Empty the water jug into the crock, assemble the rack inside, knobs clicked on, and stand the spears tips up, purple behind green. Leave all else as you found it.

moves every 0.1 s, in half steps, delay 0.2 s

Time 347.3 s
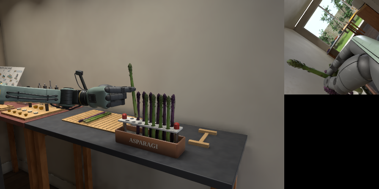C511 R493536440596495529529502404000t519543649i522568651m508553578r487551569e357522413

R516512498513510510500
R510508503509506508500
R504504502
hold
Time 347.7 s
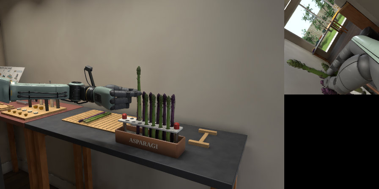C511 R497539439598500521521515403000t519543649i522568651m508553578r487551569e362523415

Rt501507498
hold
hold
hold
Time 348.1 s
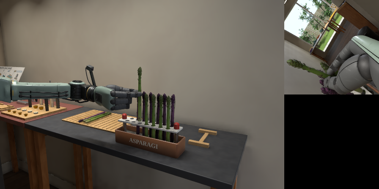C511 R497539440598501521520515403000t519543649i522568651m508553578r487551569e362523415

R501502502
R502502503
R501506502
R500510500
R500514500
